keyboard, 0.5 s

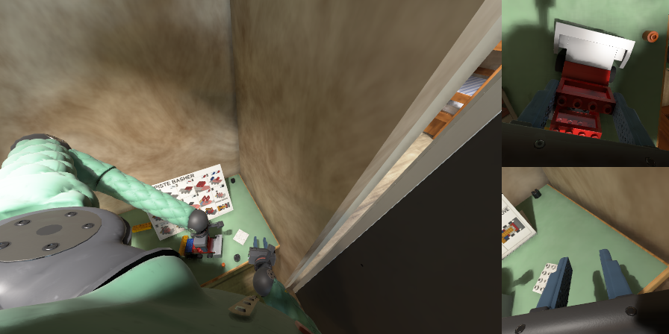R 45 824 317, -3 46 89, 99 16 -4, 35. L -212 821 308, 0 100 -1, 4 -1 -100, 63. Base. Head 25 45. Camera 914, 0 71 70, 100 0 0

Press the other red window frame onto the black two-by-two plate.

L> f6 w2 x10
